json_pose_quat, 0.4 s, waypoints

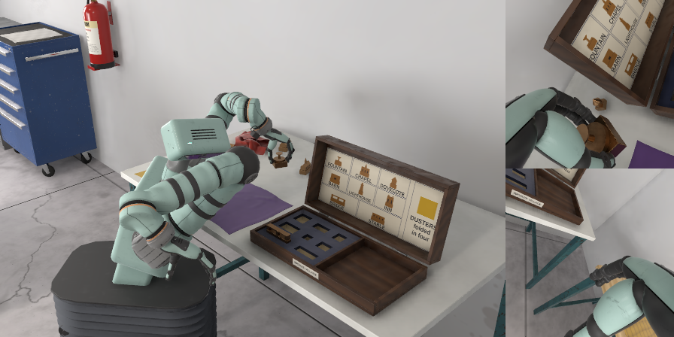R 259 -389 185, 0 0 -100, 100 0 0, 81, tips 13 -10 103, 18 89 104, 3 90 105. L 426 263 179, 0 0 -100, -95 -32 0, 38, tips 12 -12 105, 17 -62 105, 3 -63 105. Base. Camera 520 -1407 953, -10 90 -43, 99 10 -3
{"right": {"position": [0.259, -0.389, 0.185], "rotation": [0.000, -0.707, -0.707, 0.001], "gripper": 0.081, "thumb": [0.013, -0.010, 0.103], "index": [0.018, 0.089, 0.104], "middle": [0.003, 0.090, 0.105]}, "left": {"position": [0.426, 0.263, 0.179], "rotation": [0.002, -0.812, 0.584, 0.000], "gripper": 0.038, "thumb": [0.012, -0.012, 0.105], "index": [0.017, -0.062, 0.105], "middle": [0.003, -0.063, 0.105]}, "base": [0.000, 0.000, 0.000]}

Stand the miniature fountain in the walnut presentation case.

{"right": {"position": [0.258, -0.389, 0.185], "rotation": [0.001, -0.707, -0.707, 0.000]}, "left": {"position": [0.450, 0.171, 0.163], "rotation": [0.000, -0.846, 0.534, -0.001], "gripper": 0.023, "thumb": [0.013, -0.030, 0.102], "index": [0.017, -0.051, 0.103], "middle": [0.003, -0.056, 0.103]}}
